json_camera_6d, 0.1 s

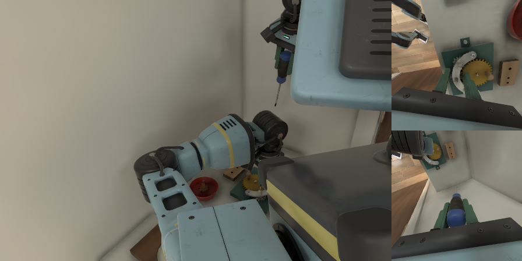R 248 -178 817, 5 64 77, -71 -52 48, 29. L 210 164 867, 10 83 55, -43 -47 77, 32. Base. Camera 695, -9 -82 -56
{"right": {"position": [0.248, -0.178, 0.817], "rotation": [-0.705, 0.571, -0.421, -0.707, -0.520, 0.480], "gripper": 0.029}, "left": {"position": [0.210, 0.164, 0.867], "rotation": [-0.896, 0.314, -0.312, -0.432, -0.466, 0.772], "gripper": 0.032}, "base": [0.000, 0.000, 0.000]}

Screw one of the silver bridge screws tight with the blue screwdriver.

{"right": {"position": [0.248, -0.178, 0.816], "rotation": [-0.705, 0.571, -0.421, -0.707, -0.520, 0.479], "gripper": 0.000}, "left": {"position": [0.196, 0.141, 0.845], "rotation": [-0.911, 0.296, -0.286, -0.401, -0.480, 0.780], "gripper": 0.032}, "base": [0.000, 0.000, 0.000]}
